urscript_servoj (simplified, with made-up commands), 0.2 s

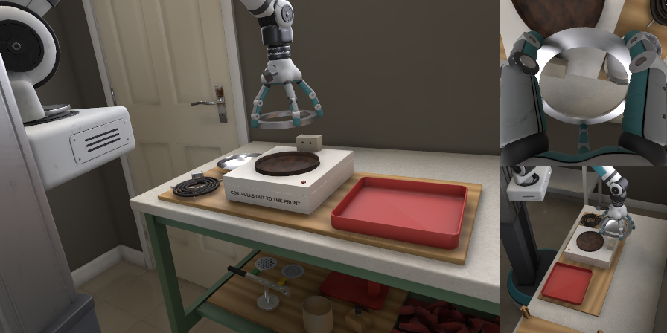R joints 27 38 91 0 51 -60, 583 -264 1026, 0 0 -100, 84 55 0, 158, tips 0 -93 144, 89 -30 144, 55 75 144, -54 74 145, -88 -29 145. Torso joints 782. Base. Camera -339 -517 1211, 88 35 -31, 33 -94 -12
servoj([0.4685, 0.6610, 1.5953, -0.0018, 0.8879, -1.0458])
rq_move(0)
set_thumb([0.000, -0.093, 0.144])
set_index([0.089, -0.030, 0.144])
set_middle([0.055, 0.075, 0.144])
set_ring([-0.054, 0.074, 0.145])
set_little([-0.088, -0.029, 0.145])
set_torso([0.782])
set_base([0.000, 0.000, 0.0000])

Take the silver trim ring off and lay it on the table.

servoj([0.4123, 0.7641, 1.4150, 0.0029, 0.9587, -0.9139])
rq_move(5)
set_thumb([0.000, -0.082, 0.148])
set_index([0.069, -0.023, 0.151])
set_middle([0.043, 0.059, 0.150])
set_ring([-0.042, 0.058, 0.151])
set_little([-0.066, -0.022, 0.151])
